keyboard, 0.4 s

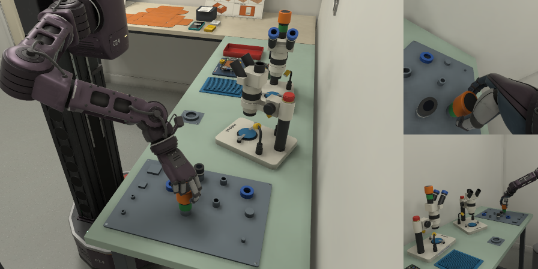R -40 570 554, -1 100 1, 70 1 -72, 54, tips 13 6 105, 19 73 105, 5 72 105, -9 34 56, -18 33 50. Base. Camera 651, 0 59 81, 100 0 0

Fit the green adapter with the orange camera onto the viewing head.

> x10 thumb 0 4 0 index 0 -6 0 middle 0 -5 0
